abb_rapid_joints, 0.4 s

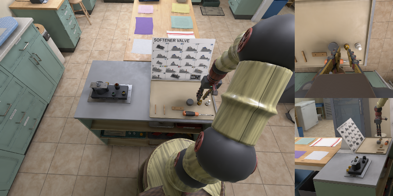R joints 43 2 37 104 2 37 -23, 373 -312 97, 0 2 -100, -36 -93 -2, 25. Torso joints 266. Camera 39 165 862, 49 -17 -86, -32 -95 0
MoveAbsJ [43.0,2.5,37.4,104.0,1.7,36.5,-23.3], vmax, fine, tool0;
g_MoveTo 24.5;
Set_torso [265.5];

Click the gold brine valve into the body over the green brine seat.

MoveAbsJ [44.3,3.9,38.2,103.3,0.5,34.6,-23.8], vmax, fine, tool0;
